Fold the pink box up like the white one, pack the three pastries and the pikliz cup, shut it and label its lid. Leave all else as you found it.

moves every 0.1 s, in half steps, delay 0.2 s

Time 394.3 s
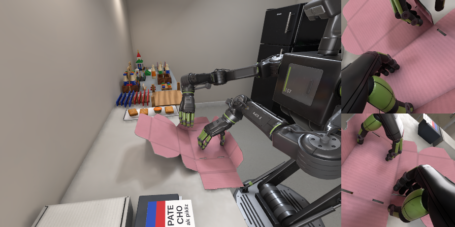C526 R521604434500600500484500401029t515525625i521569625m504569625r487570621l472572609e577568507 L541616400498600500600502501077t515499624i521408625m504407625r488408622l473407608e587570326

Rt500506500i500495500m500495500r500496500l500495500 Lt499490501m502508502
Rt500505500i500495500m500495500r500496500l500495500 Lm502508501
Rt500505500i500495500m500495500r500496500l500495500 Lt498489501
Rt500505500i500495500m500495500r500495500l500495500 Lm502509501
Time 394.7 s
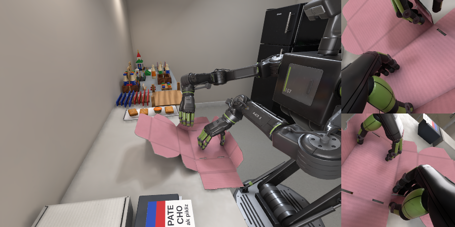C526 R521604434500600500484500401018t515530625i521564625m504564625r487566621l472567609e577567507 L542616399498600500600502501077t515499624i521408625m504407625r488408622l473407608e587570326

Rt500506500i500495500m500495500r500495500l501495500
Rt500506500i500495500m499495500r500495500l501495500
Rt500506500i500494500m499495500r500495500l500495500
Rt500501500i500494500m500495500r500495500l500500499
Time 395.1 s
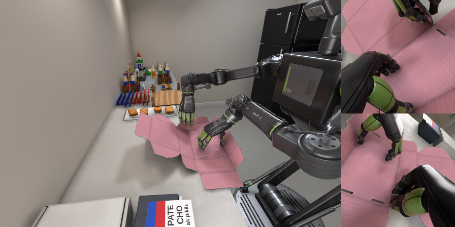C526 R521604434500600500484500401006t515537625i521558626m505558626r487560621l472561609e577567507 L542616400498600500600502501076t515499624i521408625m505409625r488408622l473407608e587570326

Rt501514495i500495497m501497498r500492500l501498499
Rt503529487i499489494m501495496r501497499 Lt499489501m501507501
R500500500t505540478i499484491m501492495r501494497l500499500
Rm500491495r501492496l500498500 Lm500507501
